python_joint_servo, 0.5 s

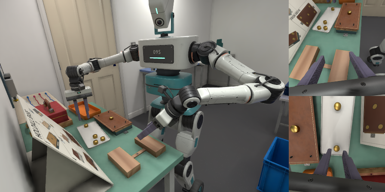R joints 71 48 -72 93 -102 94 -28, 498 -274 887, 1 0 -100, 94 -35 1, 34. L joints 42 60 -52 112 -83 58 -44, 433 126 902, 12 -70 -71, -99 -17 0, 76. Torso joints 366. Base. Camera 874 517 1281, -71 -62 -34, -63 77 -7
right.servo_j([1.244, 0.846, -1.251, 1.622, -1.785, 1.643, -0.483])
right.gripper.move(0.034)
left.servo_j([0.736, 1.043, -0.899, 1.961, -1.448, 1.019, -0.761])
left.gripper.move(0.076)
torso.move(0.366)
base.move(0.000, 0.000, 0.000)

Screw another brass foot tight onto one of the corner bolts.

right.servo_j([1.183, 0.826, -1.283, 1.591, -1.833, 1.576, -0.488])
left.servo_j([0.736, 1.043, -0.899, 1.962, -1.448, 1.018, -0.762])
